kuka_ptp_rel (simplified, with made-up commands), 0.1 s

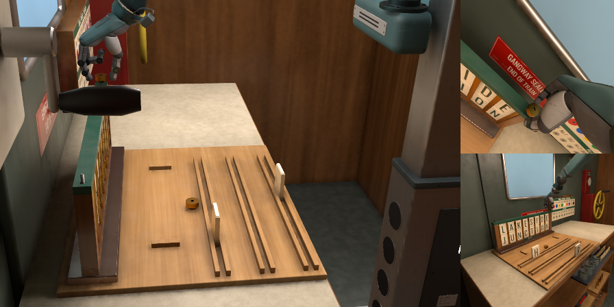R joints -84 70 53 19 -7, 134 762 208, 8 1 -100, 1 100 1, 21, tips 15 21 124, 15 71 125, 7 43 69. Torso joints 866. Base. Camera -1088 667 597, 89 -15 -43, -15 -99 3

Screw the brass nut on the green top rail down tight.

PTP_REL {A1 -0.49, A2 -1.59, A3 4.91, A4 -6.84, A5 -10.85}
GRIP(12.1)
